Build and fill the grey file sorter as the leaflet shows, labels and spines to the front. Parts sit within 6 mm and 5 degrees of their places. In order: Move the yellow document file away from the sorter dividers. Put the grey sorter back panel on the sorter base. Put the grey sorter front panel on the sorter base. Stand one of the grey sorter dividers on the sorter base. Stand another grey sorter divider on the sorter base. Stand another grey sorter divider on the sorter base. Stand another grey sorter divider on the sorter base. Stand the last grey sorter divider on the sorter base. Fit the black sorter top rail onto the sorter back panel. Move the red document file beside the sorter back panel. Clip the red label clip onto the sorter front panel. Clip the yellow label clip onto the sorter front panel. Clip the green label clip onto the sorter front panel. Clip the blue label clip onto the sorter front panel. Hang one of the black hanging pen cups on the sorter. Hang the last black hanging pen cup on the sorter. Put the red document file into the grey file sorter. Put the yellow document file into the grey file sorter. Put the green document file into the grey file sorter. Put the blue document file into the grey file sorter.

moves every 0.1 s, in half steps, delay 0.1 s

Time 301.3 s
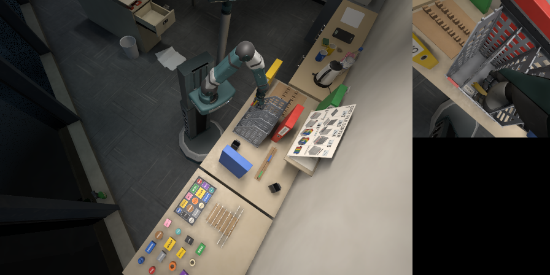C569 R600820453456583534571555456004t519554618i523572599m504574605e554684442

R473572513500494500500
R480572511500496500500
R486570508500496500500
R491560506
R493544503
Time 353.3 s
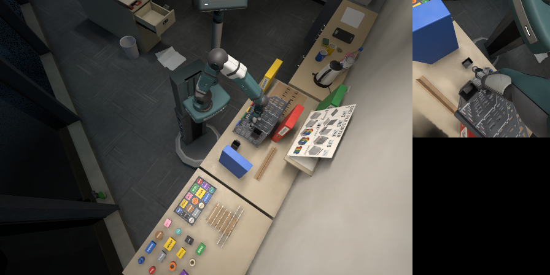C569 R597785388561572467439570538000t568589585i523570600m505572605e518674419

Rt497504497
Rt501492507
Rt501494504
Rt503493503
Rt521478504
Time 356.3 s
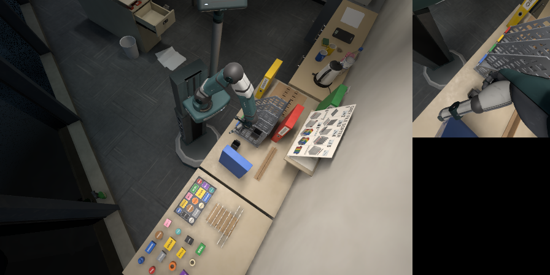C569 R564818382454578459549562562069t558487616i523570600m505572605e537682406

R487554471495578505500t487500504
R493554470495578503500t488500503
R497552471493578503500t487500503
R503548474494576501500t487500502
R509544475492576501500t486500502
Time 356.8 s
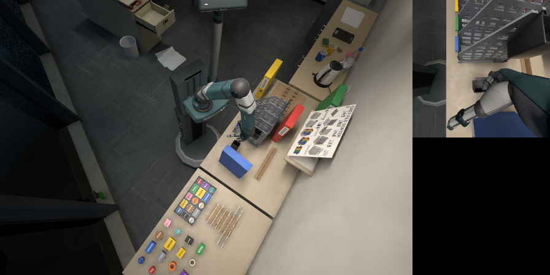C569 R561832376434575499574566512070t538486621i523570600m505572605e546692392

R518538479491578496500t487501501
R527532485489574494500t486501501
R532522494489558492500t488501500
R530512501491538492500
R518504503495518495500
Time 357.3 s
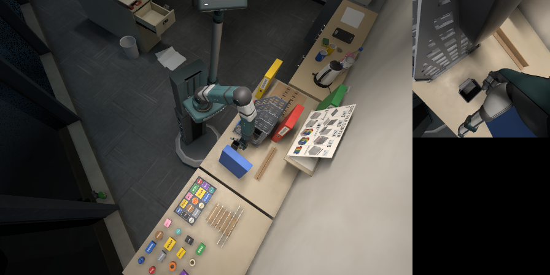C569 R568841373446578531568562461069t517487623i523570600m505572605e550699385

R506502501498506498500t499500500
hold
hold
Rt500510501
Rt498516503
Rt498529503
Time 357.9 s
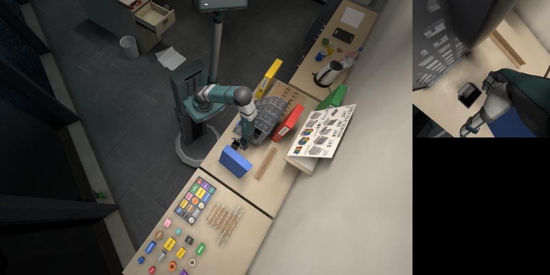C569 R570841374449580533567560457067t515489623i523570600m505572605e550700385

Rt497525502
Rt500525500
Rt502524498
Rt503522497
Rt503517497
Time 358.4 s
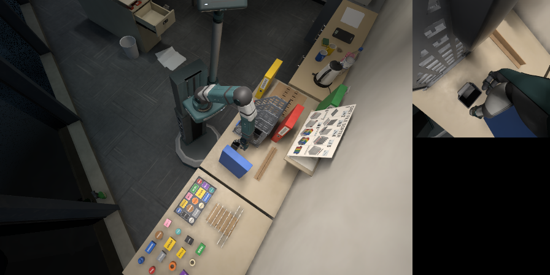C569 R570841374449580533567560457034t513522626i523570600m505572605e550700385

hold
hold
R500510498500498500500t500503499
R500520498500496500500t500502500
R500528498500496500500t500501500
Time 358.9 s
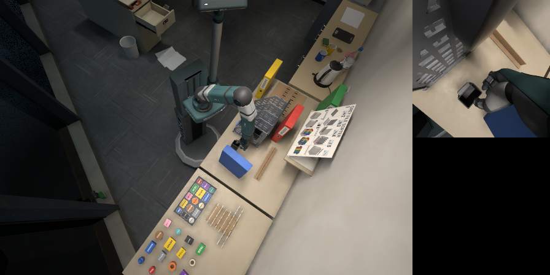C569 R570842374449580532567560457013t516543623i523570600m505572605e551700385

R500532498
R500532498
R500532500
R498530502
R498526502
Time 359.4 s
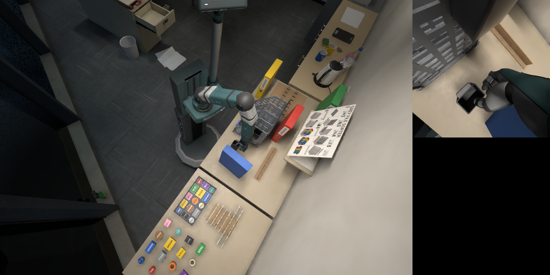C569 R570850373448579532568561459012t516544623i523570600m505572605e555707382

R498518502
R498510502
R498506502
hold
hold
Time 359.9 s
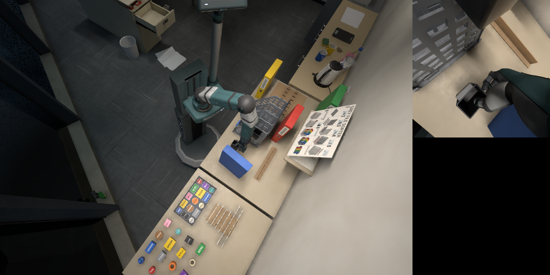C569 R569854374448580532568561458012t516544623i523570599m505572605e557710380

R500498500
hold
hold
Rt502511495
hold
Rt502511495
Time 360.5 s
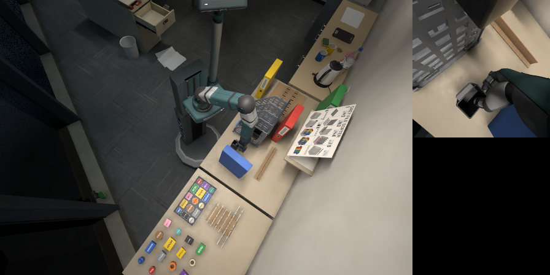C569 R569854374448580532568560458012t516544623i523570599m505572605e557710380

Rt502510494
Rt502510494
Rt502510494
Rt502509493
Rt502509493
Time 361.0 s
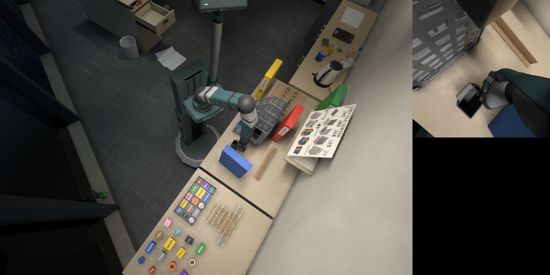C569 R569854374448580532568560458000t519560615i523570599m505573605e557710380

hold
Rt502508494
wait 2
R500490500
R500474500
R500444500
R500416500500498500500
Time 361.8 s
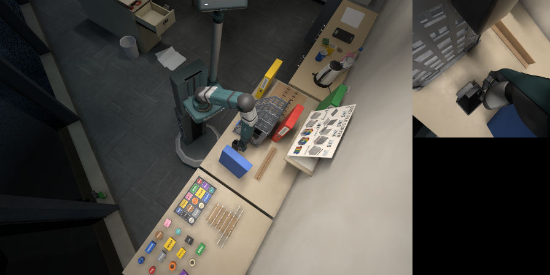C569 R569851374448580532568560458000t520560614i523570599m505573605e556708381

R499400504500496500500
R501394504500496500500
R503392507502494502500
R502392509502490502500
R503392515502486502500
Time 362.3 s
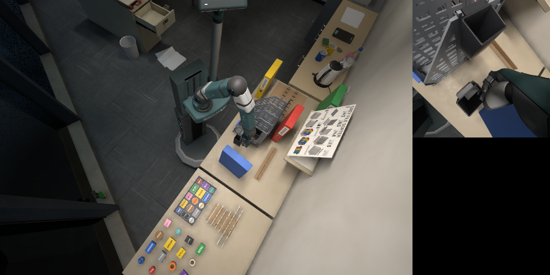C569 R570824375447580529570560461000t520560614i523570599m505573605e542689393

R504394521502482502500
R509398530502472502500
R513404539502464502500
R520418548502454502500
R522434557500446500500
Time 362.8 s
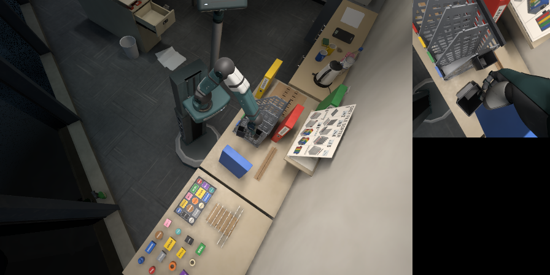C569 R572797382442580515577560480000t520560614i523570599m505573605e526677409

R526454560500442500500
R525470562500440500500
R528480560500440500500
R530486560500442500500
R532490561498442498500
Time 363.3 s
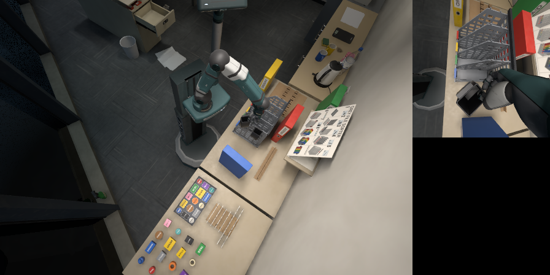C569 R578787397443580483577560522000t520560614i523570599m505573605e520674418

R532494561498440498500
R534496561498440498500
R535496561498442498500
R537496562499442496500
R539496564499442496500
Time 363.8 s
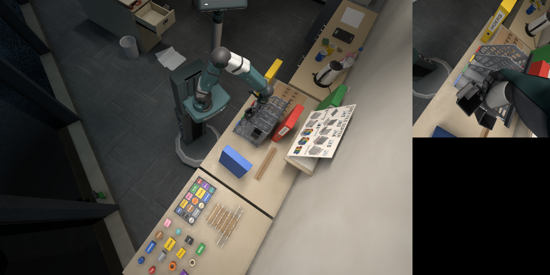C569 R588785411462581455556559559000t520560614i523570599m505573605e522674422

R543494565499442496500
R545494563499442496500
R547492566497442493500
R551490566497442493500
R555488567497442493500
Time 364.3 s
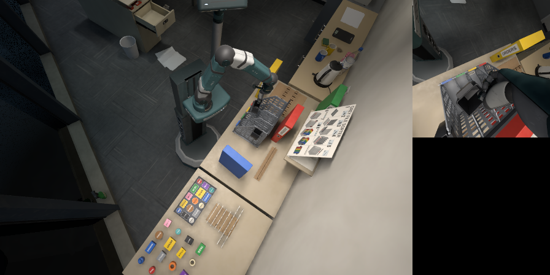C569 R601783428494581442521558579000t520560614i523570599m505573605e527676427

R559488568497442495500
R565486569497442495500
R569486570497442495500
R573486568497444493500
R576488565497448495500
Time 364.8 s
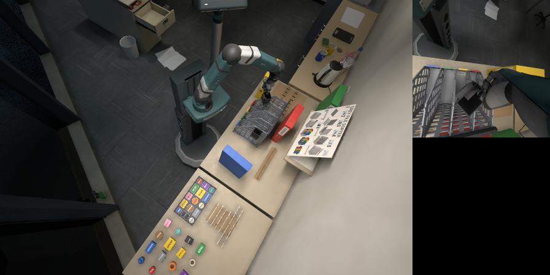C569 R618780444526579444483560578000t520560614i523570599m505573605e536680433

R580490563496450497500
R582494562496450497500
R585502556496452499500
R584512550496456501500
R584532542495460503500
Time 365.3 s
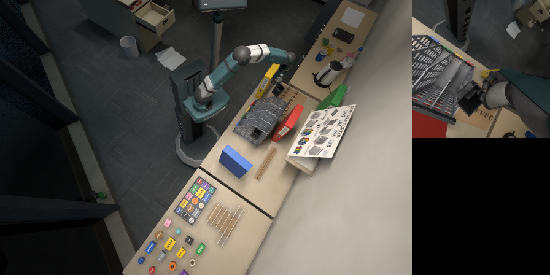C569 R643778463551576461449564558000t520560614i523570599m505573605e551690441

R578552529495464505500
R552566505495476507500
R525570486497488506500
R502554478500496502500
R491536480
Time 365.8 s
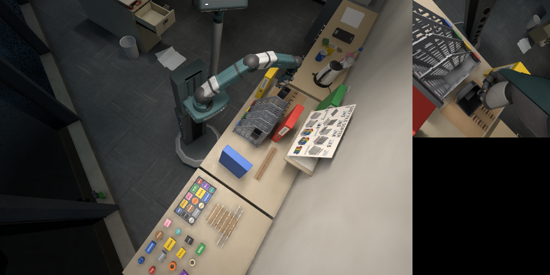C569 R657793466554578470434562542000t520560614i523570599m505573605e568709447

R492518488500500500500
hold
R498500498
hold
hold
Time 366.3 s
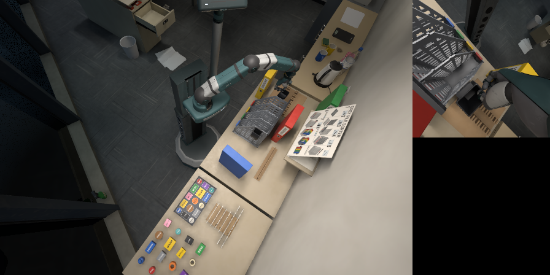C569 R656797464554578470433562542000t520560614i523570599m505573605e568709446

R496504497
R493512495500498498500
R493514495501496496500
R493512495501496496500
hold
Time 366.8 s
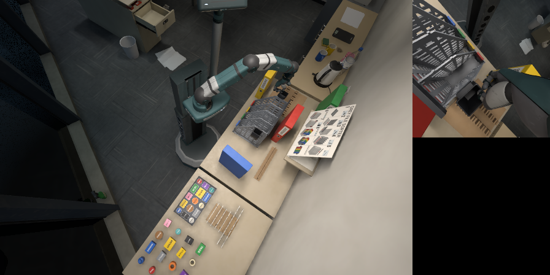C569 R655799463556578471434563541000t520560614i523570599m505573605e567708445

hold
R500500500
hold
hold
R500506500
R500512498
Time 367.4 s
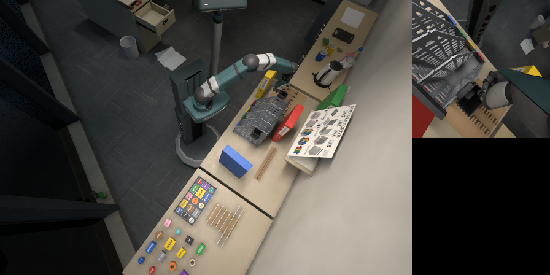C569 R654800463557577472434563540000t520560614i523570599m505573605e567707445

R500514498
R498512500
R498512500
R500510500
R500506500
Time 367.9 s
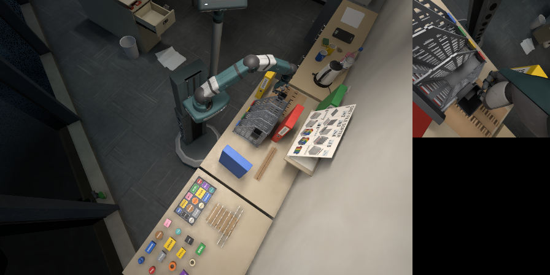C569 R654804463557577472434563540000t520560614i523570599m505573605e568708445

hold
hold
R500506500
R500512500
R500516500500498500500
R498514500
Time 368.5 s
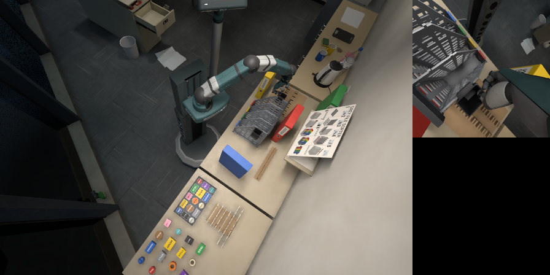C569 R655805463557577472434563540000t520560614i523570599m505573605e569709445

R498508500
hold
hold
hold
Rt498490506m500499500
Rm500499500
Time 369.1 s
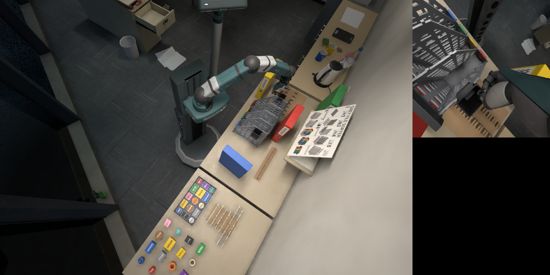C569 R654807463557577472434563540000t520560614i523570599m505573605e569710446

Rt497490505m500501500
Rt497489505i500501500m500501500
hold
hold
hold
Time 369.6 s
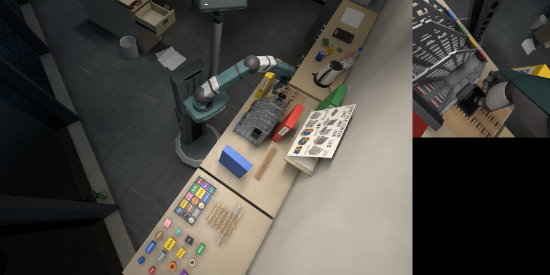C569 R654807463557577472434563540012t516545622i523570599m505573605e569710446

hold
hold
R498482500
R496462501
R496442501t500499500
R498428500
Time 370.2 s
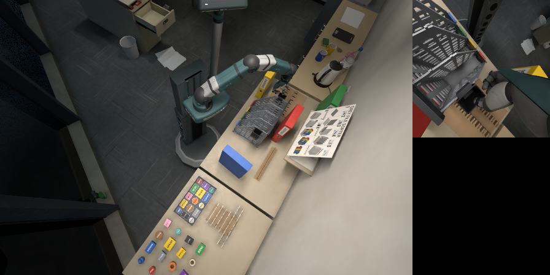C569 R654804463557577472434563540013t516544623i523571599m505573605e568708445

R500420498
R500422498
R500450500
hold
hold
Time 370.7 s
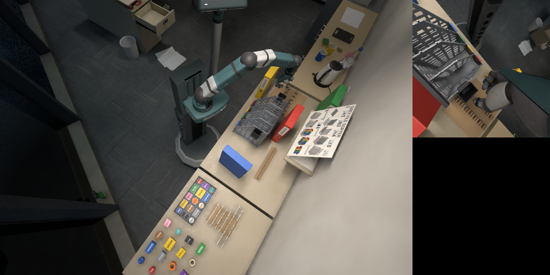C569 R654785463557577472434563540014t516543623i523571599m505573605e563702444

hold
hold
Rt500491503i500506505m500502502
Rt498466504i500524513m500514506
Rt497443497i499545512m500532509
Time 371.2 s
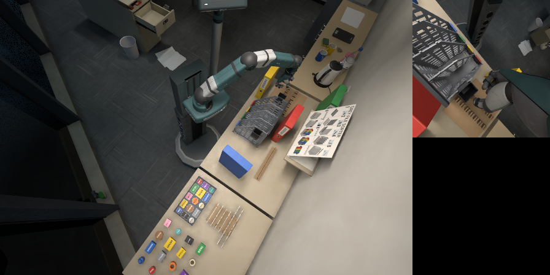C569 R654785463557577472434563540021t516539624i523574603m505574606e564702444

Rt499435485i498550502m500547503
Rt498452482i498534495m500542497
Rt500473484i499516494
Rt501489490i500506497m500511495
Rt502495495
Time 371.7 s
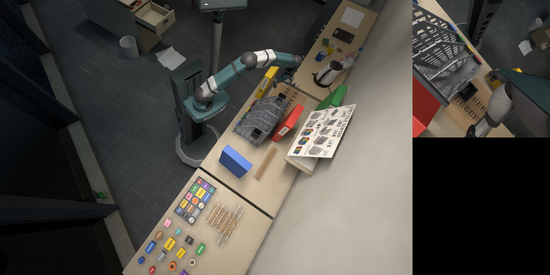C569 R654785463557577472434563540096t513467610i521628608m504628610e564702444

Rt495502503i503495505m500496506
Rt492511509i503495505m500496506
Rt492520513i502495505m500496506
Rt490515508i500495505m500495506
Rt492522508i500497503m500495505
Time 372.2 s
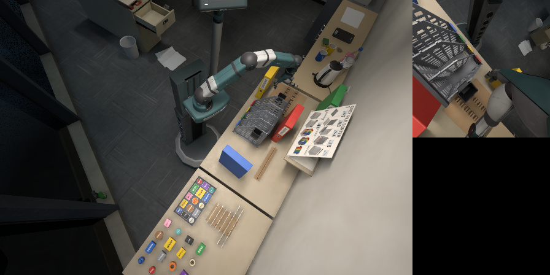C569 R654785463557577472434563540096t506478617i524625612m504626615e564702444

Rt496531507i500499501m500496504
Rt501530506i500503499m500500502
Rt504528503m500502501
Rt503516502i500503499m500503501
Rt501506501i500504498m500504500
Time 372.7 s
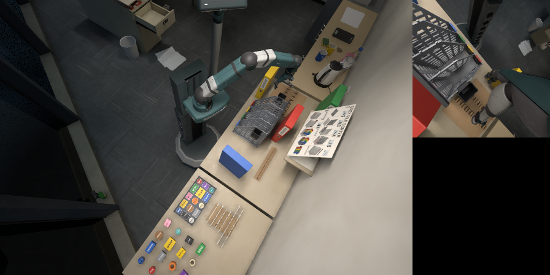C569 R654785463557577472434563540096t502513626i524625614m504623619e564702444

Rt500501500m500504499
Rt500501500m500505499
Rt500502500m500505499
R501498496500504500500t501504500m500504499
R503492484502520500500t501503500m500503499
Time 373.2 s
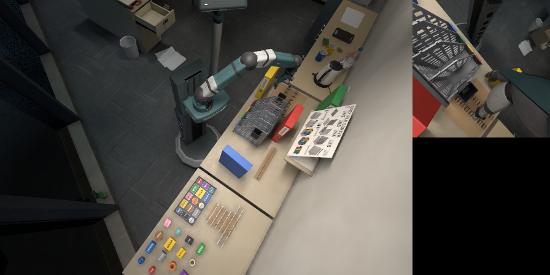C569 R654785463557577472434563540094t503520627i524628612m504631619e564702444

R505488472502538498500t500501500
R508488459504558499500t500499500
R511488453504572501500t499498500
R513492452504578501500t500498500
R513494452504578501500
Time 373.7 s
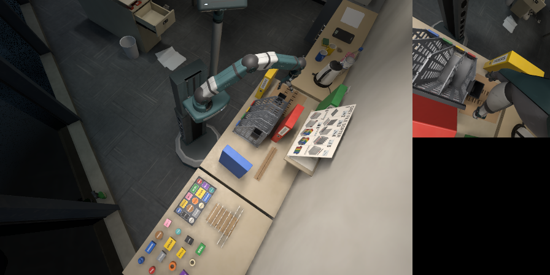C569 R655783453538578451460562568094t503522627i524628612m504633618e565703441

R513492452504580501500
R512492455504580501500
R514492456504578501500
R514492458504578501500t500499500
R512492457504580501500
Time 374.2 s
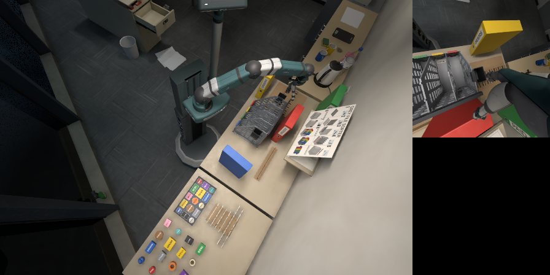C569 R657781441496581441516559580095t503520627i524628612m504633618e571709435

R512494457504580503500
R512494457504578503500
R512494459504578501500
R510494459504578501500
R507494461504580503500
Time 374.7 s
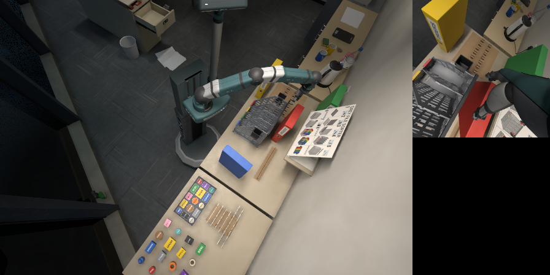C569 R659779430457582462565557551096t503520627i524628612m504633618e575715429

R507496461504580503500
R507496461502578502500
R505496462502578502500
R505498462502580502500
R505500464502580502500
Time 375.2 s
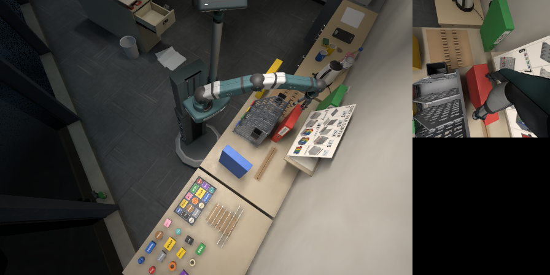C569 R660778422442581503581558495096t503520627i524628612m504633618e577719422

R504502466502576502500
R503504474502562502500
R502506480500544502500
R500506490500524502500
R500502498500508500500
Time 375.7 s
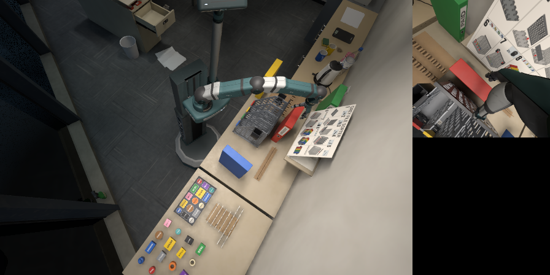C569 R661779416451580535565560454096t503520627i524628612m504633618e577719417

hold
hold
R502512498500498500500t499497500i501502498
R505528497
R505546497500498500500t499498500
